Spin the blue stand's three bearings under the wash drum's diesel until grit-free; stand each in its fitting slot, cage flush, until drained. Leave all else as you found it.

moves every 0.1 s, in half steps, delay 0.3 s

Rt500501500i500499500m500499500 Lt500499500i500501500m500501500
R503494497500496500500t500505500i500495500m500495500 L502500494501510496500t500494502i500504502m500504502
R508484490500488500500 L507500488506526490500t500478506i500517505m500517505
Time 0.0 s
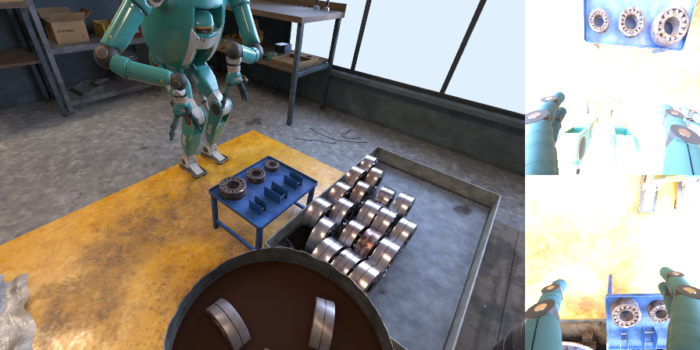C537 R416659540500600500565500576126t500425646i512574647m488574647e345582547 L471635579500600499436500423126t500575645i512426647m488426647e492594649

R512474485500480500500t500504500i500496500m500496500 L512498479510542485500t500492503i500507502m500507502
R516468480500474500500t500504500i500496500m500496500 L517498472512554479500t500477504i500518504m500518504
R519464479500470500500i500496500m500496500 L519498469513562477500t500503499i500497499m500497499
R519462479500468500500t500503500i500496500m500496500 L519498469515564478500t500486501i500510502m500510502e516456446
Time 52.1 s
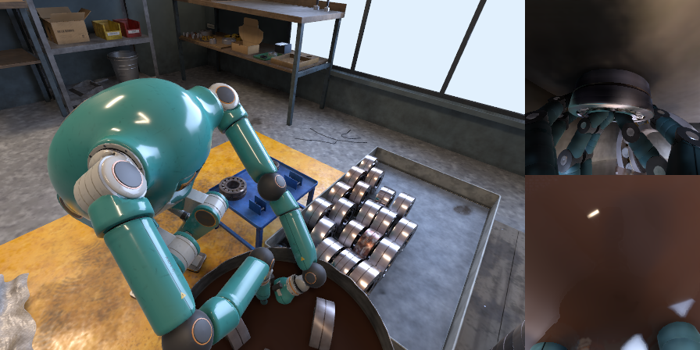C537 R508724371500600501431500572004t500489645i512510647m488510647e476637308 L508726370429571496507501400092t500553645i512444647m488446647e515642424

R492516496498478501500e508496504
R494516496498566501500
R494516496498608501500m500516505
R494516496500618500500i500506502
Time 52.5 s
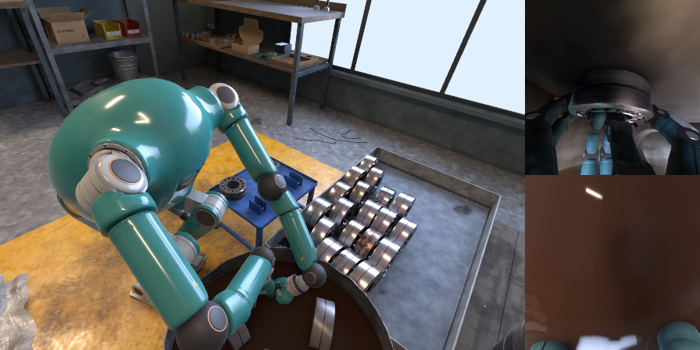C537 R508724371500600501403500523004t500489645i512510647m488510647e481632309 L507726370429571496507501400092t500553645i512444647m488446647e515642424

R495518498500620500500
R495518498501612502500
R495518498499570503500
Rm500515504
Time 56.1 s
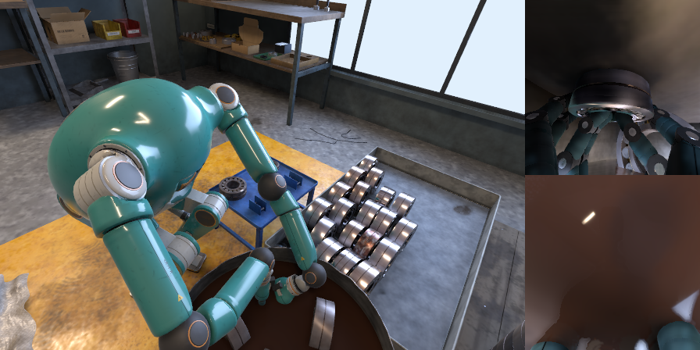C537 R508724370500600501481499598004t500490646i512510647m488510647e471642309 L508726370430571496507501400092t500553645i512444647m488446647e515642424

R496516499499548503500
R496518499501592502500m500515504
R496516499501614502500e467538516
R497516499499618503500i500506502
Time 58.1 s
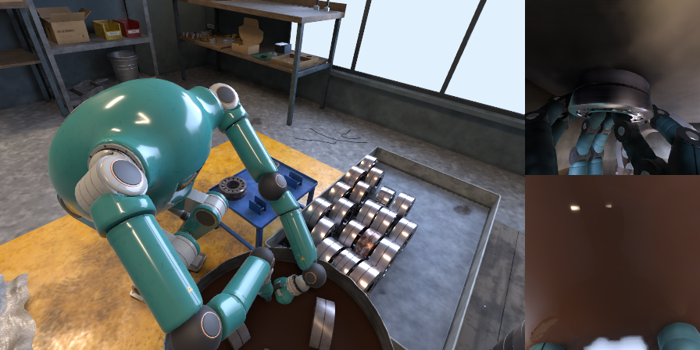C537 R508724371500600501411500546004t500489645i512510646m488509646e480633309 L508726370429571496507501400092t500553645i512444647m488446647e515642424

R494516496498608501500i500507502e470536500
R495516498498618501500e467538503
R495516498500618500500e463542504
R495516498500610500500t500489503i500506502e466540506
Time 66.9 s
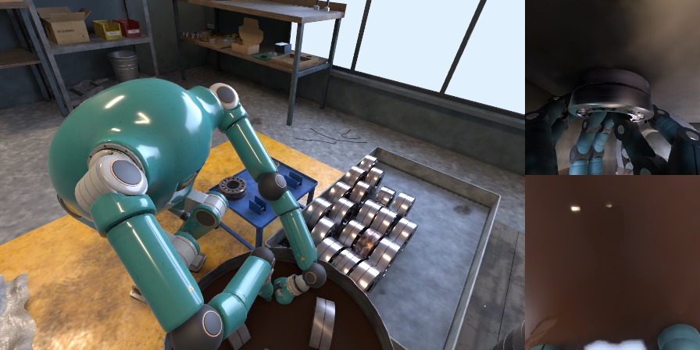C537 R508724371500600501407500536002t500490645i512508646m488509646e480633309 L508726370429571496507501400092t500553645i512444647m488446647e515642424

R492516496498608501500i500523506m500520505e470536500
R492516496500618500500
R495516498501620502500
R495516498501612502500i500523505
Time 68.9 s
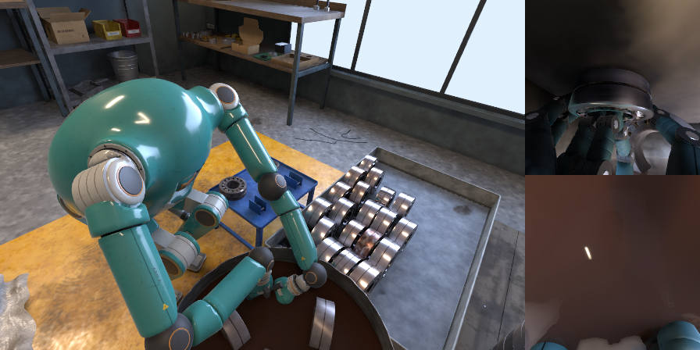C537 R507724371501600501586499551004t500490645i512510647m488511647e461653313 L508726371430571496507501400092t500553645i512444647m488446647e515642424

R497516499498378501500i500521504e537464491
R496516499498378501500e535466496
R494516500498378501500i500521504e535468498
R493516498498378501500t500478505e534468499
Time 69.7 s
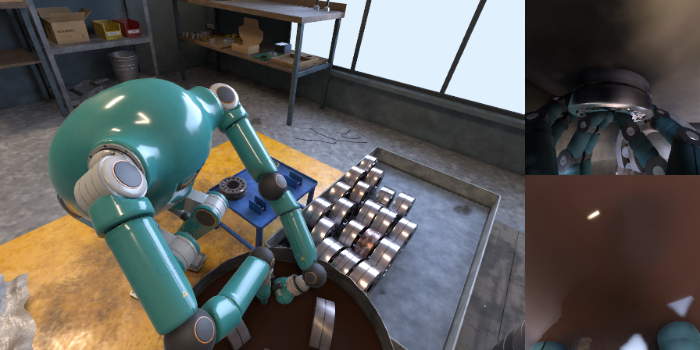C537 R508724371501600501440500580004t500489645i512510646m488510647e477636308 L508726370430571496507501400092t500553645i512444647m488446647e515642424

R494516496496476501500
R494516496498566501500m500515503
R492518496500608500500t500481505e468536499
R494518496500618500500i500521505 Le501496496
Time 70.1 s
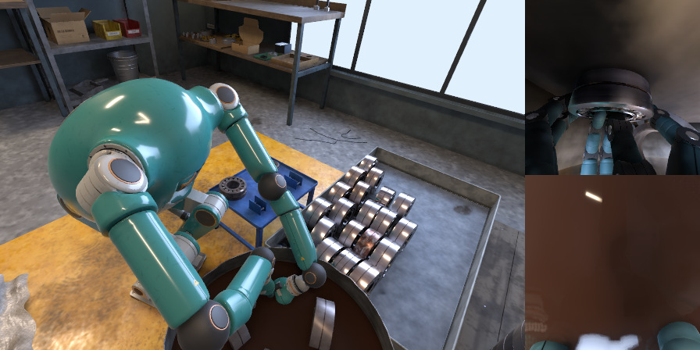C537 R508724371500600501403500522004t500489645i512510646m488510647e482632309 L508726370429571496507501400092t500553645i512444647m488446647e515642424

R494516496501620502500 Le503496497
R495518498501610502500 Le506498500
R495518498498570501500t500481504 Le507500502
R493518498498526501500m500513503
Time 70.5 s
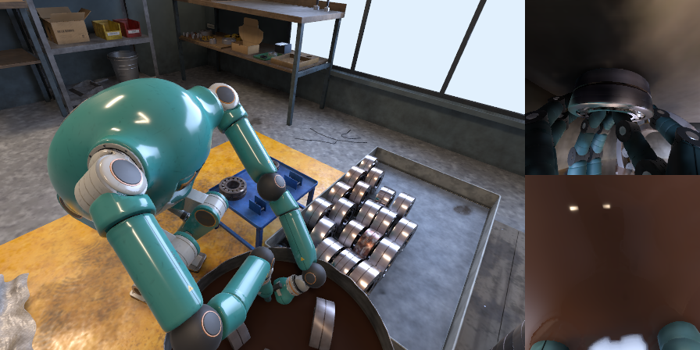C537 R508724371500600501443499582004t500489645i512510646m488511647e475638308 L508726370429571496507501400092t500553645i512444647m488446647e514642423

hold
Ri500520505
R495516498498506501500m500513504
R496516499498548501500t500482505
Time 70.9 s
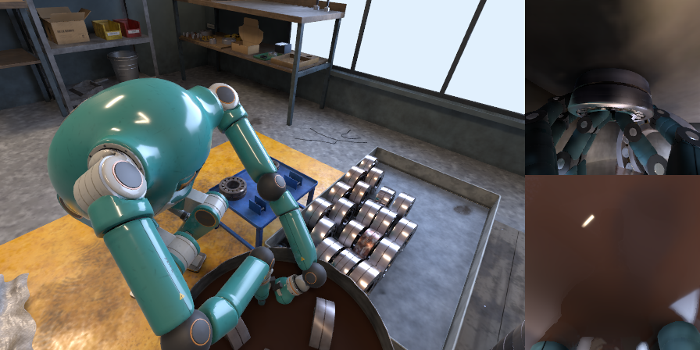C537 R508724371501600501482499598004t500489645i512510647m488511647e472641309 L508726370430571496507501400092t500553645i512444647m488446647e515642424

R496516499499594503500m500512504
R496518499501614502500
R497518499498618501500i500519505
R497516499499620503500e465542521
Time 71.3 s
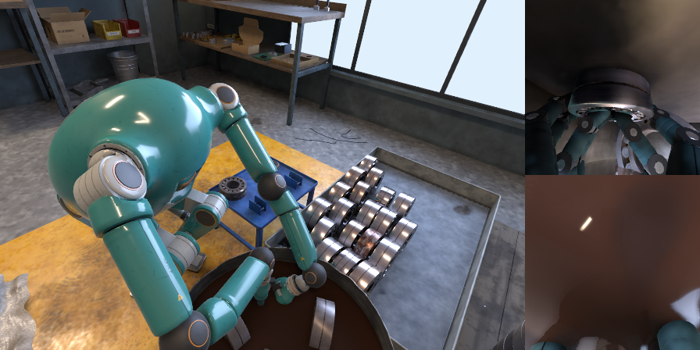C537 R508724371500600501518499598005t500489645i512511647m488511647e469645309 L508726370430571496507501400092t500553645i512444647m488446647e515642424

R497518497499604503500m500511503
R499518496498520501500
R499518496496432501500
R499518496496390501500t500483505i500518504m500511503
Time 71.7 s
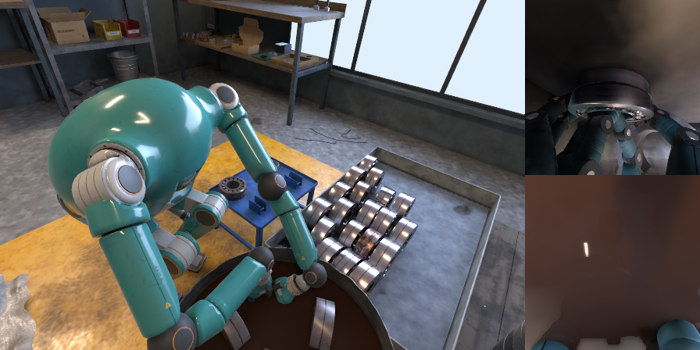C537 R507724371501600501585499552005t500489645i512511647m488511647e461653312 L508726371430571496507501400092t500553645i512444647m488446647e515642424

R497518497498380501500
R495518498498378501500m500510503
R495518498496376501500e541462496
R493518498496376501500t500483504e542462498
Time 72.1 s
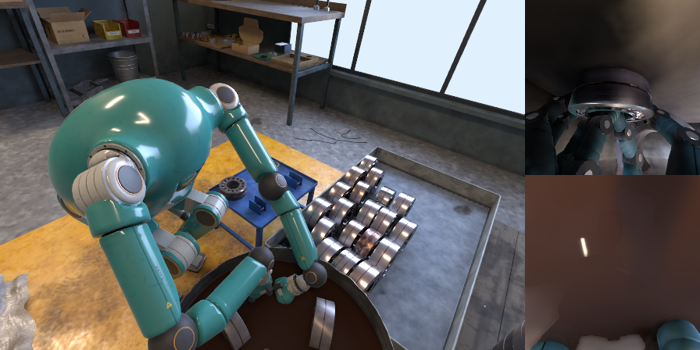C537 R508724371501600501546498589005t500489645i512510647m488511647e467647310 L508726371430571495507501400092t500553645i512444647m488446647e515642424

R493518498496378501500i500518504m500510502
R493518498496378499500t500484504m500510502
R492518496497378499500i500518504
R492518496498378501500t500485504m500510503
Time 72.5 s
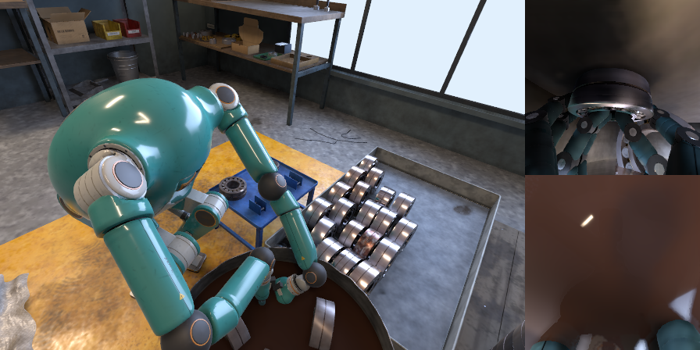C537 R508724371500600502459499591005t500489645i512510647m488511647e475638308 L508726370430571496507501400091t500553645i512444647m488446647e515642424

R492518496498394501500
R494518496497476499500t500486504
R494518494498566501500e481524500
R494518494498608501500e470536500
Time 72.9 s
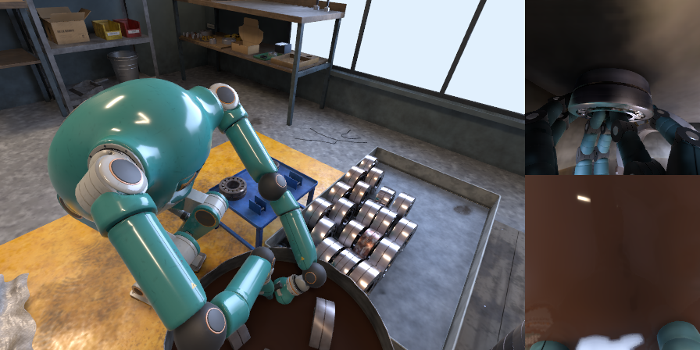C537 R508724371500600501404499527005t500488646i512510647m488510647e482631309 L508726370429571496507501400092t500553645i512444647m488446647e515642424

R494518496498618501500t500487503e464542500
R494518496500620500500e463544503
R495518498500612500500
R495518498498570501500m500509503
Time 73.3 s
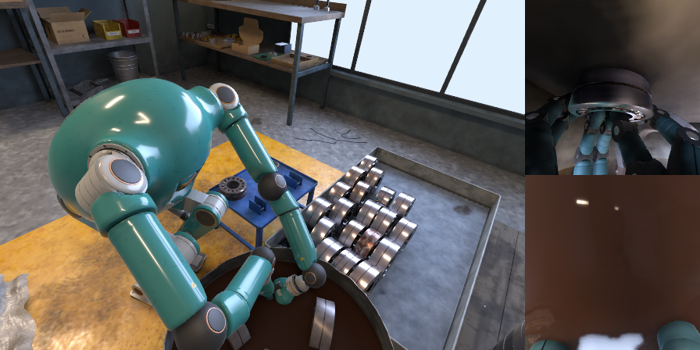C537 R508724371500600501426500567005t500488646i512510647m488510647e477637308 L508726370430571496507501400092t500553645i512444647m488446647e515642424

R495518498498526501500t500487504
hold
Rm500508503
R496518499498506501500
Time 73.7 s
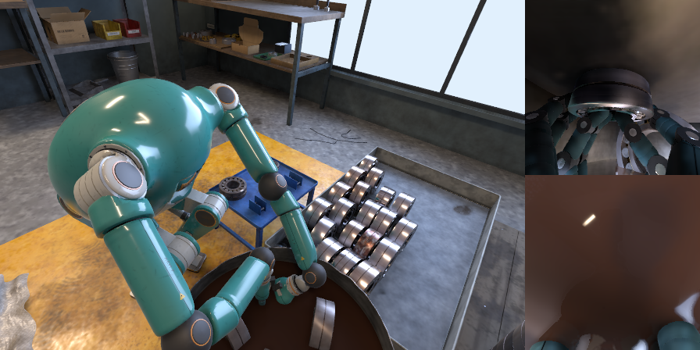C537 R508724371500600501482499598005t500489645i512510647m488511647e472641308 L508726370430571496507501400092t500553645i512444647m488446647e515643424

R496518499498548501500t500488504
R496518499499592503500i500517504
R496518499499614503500
R495518498499620503500e464540517
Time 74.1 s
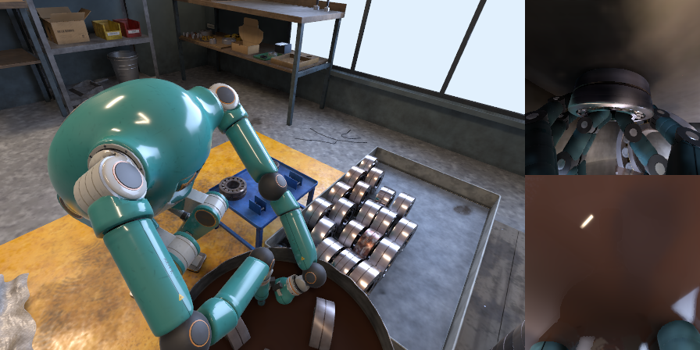C537 R508724371500600501489499599005t500489645i512510647m488511647e471643309 L508726370430571496507501400092t500553645i512444647m488446647e515643424

R497518497499620503500m500507502
R497518497499604503500
R497518497498520501500
R499518496498432501500i500515504m500506502
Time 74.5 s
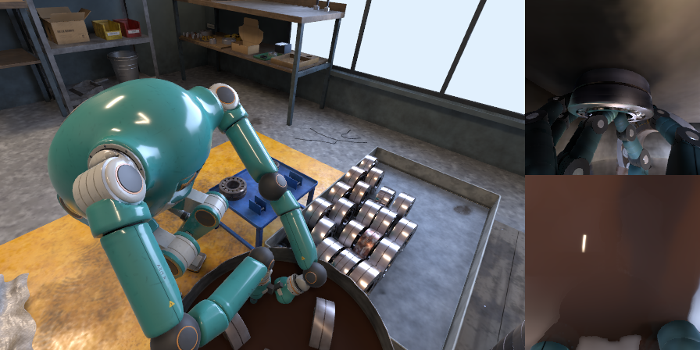C537 R508724371500600501567499574005t500490645i512511647m488511647e463651312 L508726371430571496507501400091t500553645i512444647m488446647e515642424

R499516496498390501500
R497516497498380501500
R495516498496378501500m500506501e542462492
R496518499496378501500i500514503e541462496
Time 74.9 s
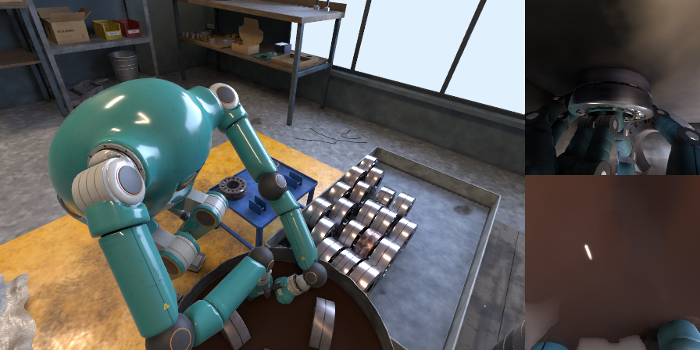C537 R508724371501600501564499576004t500490645i512511647m488511647e465649310 L508726371430571495507501400091t500553645i512444647m488446647e515642424

R496518499498376501500e535466498
R493518498498376501500e534470499
R492516496497378499500t500488504i500515504m500506502e532470501 Le501496496
R492516496497378499500e531470504 Le497494491
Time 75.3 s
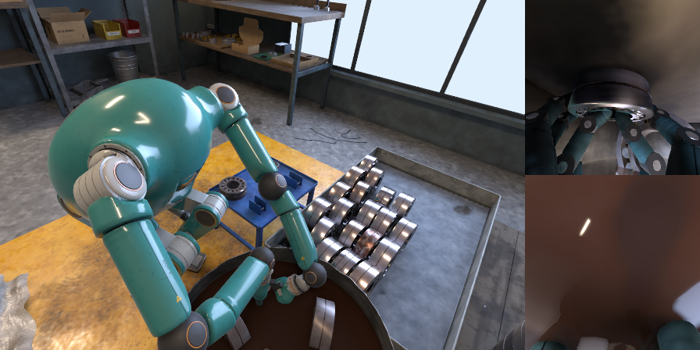C537 R508724371500600501481499598004t500489645i512510647m488510647e474640309 L508726371430571496507501400091t500553645i512444647m488446647e515642424

R492516496498378501500i500515505
R492518496496394501500
R494518496498478501500
R494518496500566500500t500489503
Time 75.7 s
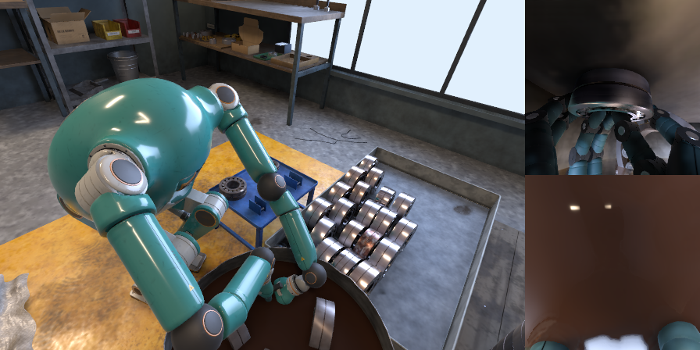C537 R508724371500600501411500546004t500488646i512510646m488510646e481632309 L508726370429571496507501400091t500553645i512444647m488446647e514642423

R494518496500608500500
R494518496498618501500t500490503
R494518496498620501500e466540501
R495518498500610500500
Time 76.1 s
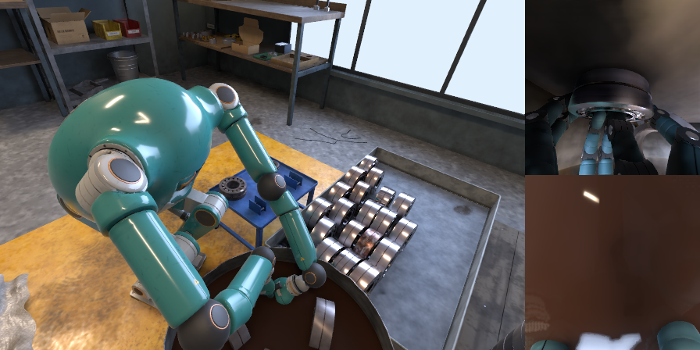C537 R508724371500600501419499559004t500489646i512510647m488510646e478635309 L508726370430571496507501400092t500553645i512444647m488446647e514642424

R495518498500570500500
hold
hold
Rt500490503m500506503
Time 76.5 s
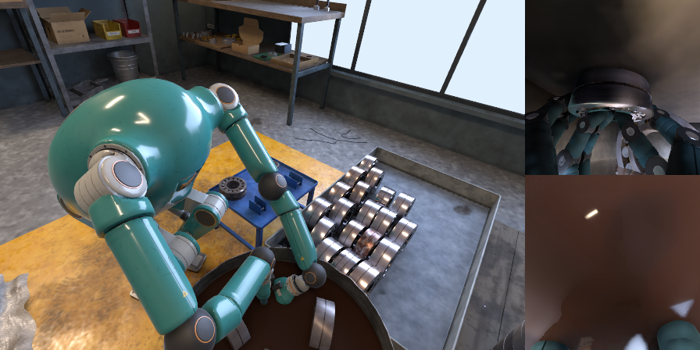C537 R508724371500600501477499597004t500489646i512510647m488510646e473641309 L508726370430571496507501400091t500553645i512444647m488446647e515642424

R495516498
R495512498 L502498499
R495504498 L502502499e477494472
R494488500i500514504m500505502 Le479494476
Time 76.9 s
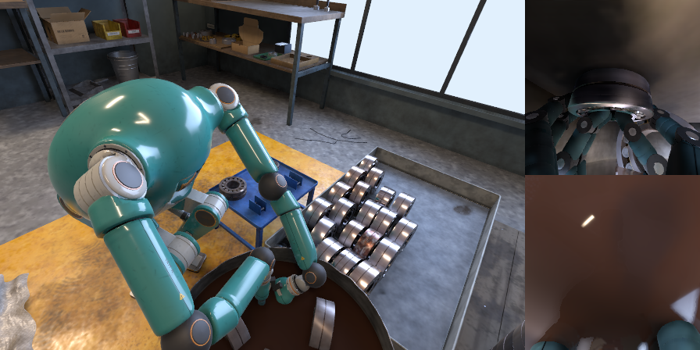C537 R508724371500600501482499598004t500489646i512510647m488510647e473641308 L508726370430571496507501400091t500553645i512444647m488446647e515642424

R494472500
R496458501t500494501i500510502m500500499
R498448501t500501500i500505501m500496498 L503498503e508500506
R500448500t500507498i500493498 L505484502e539500533
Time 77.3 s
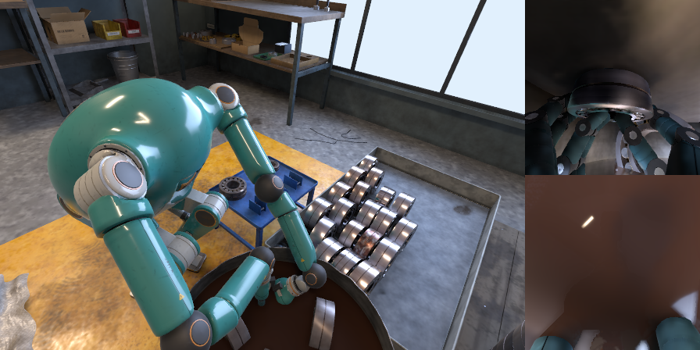C537 R507721370500600501482499598017t500482648i512517650m488515649e473640307 L508727370429570495507501400091t500553645i512443647m488446647e512642421

R500450500t500508498i500489497m500497499 L504466501e562494557
R500446500t500506498i500489496m500498499 L503446501e568486561
R501424502 L500420500e569472563
R501402502t500502499 L503400501e569460556
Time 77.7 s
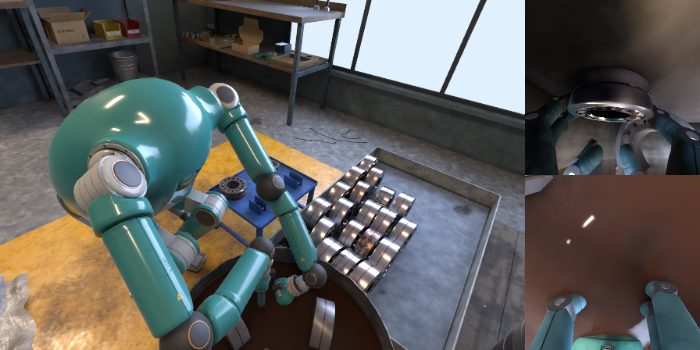C537 R507711371500600501481499598015t500484647i512519650m488512647e474635305 L508725370430571496507501400091t500553645i512443647m488446647e519641427

R500392500498500501500 L500388500e561452546
R500392500i500499500 L500386500e551450537
R501392502 L500386500e543448527
R499390503 L502386499e538446523
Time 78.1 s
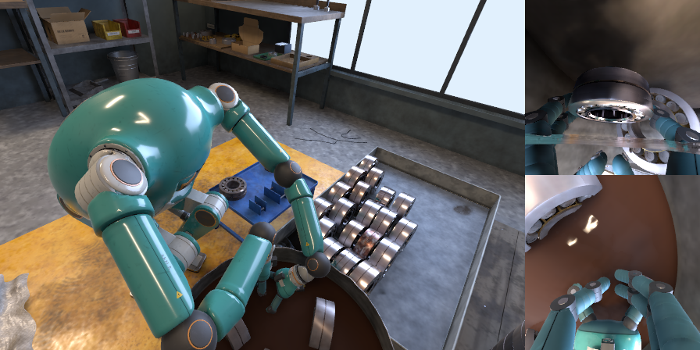C537 R507693371500600501481500598005t500488646i512511646m488510647e478627302 L509708370430571495507501400091t500553645i512443647m488446647e533633440

R498390501 L502386499e533446516
R498396501 L502392499e526450512
R501416502498500501500e523438500 L502412499e518458509
R501442502e519440500 L502436499e512470504
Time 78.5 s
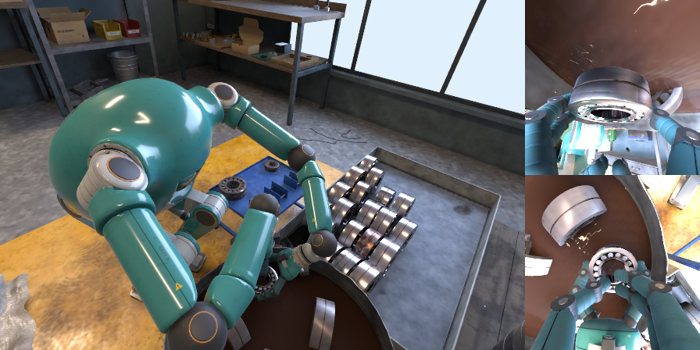C537 R507669371500600500481500598004t500489645i512510647m488510647e483615301 L509684370430571495507500400091t500553645i512443647m488446647e541622445

R500472500e508466499 L500466500e507484502
R500492500 L500486500e502494499
Le501498497
hold
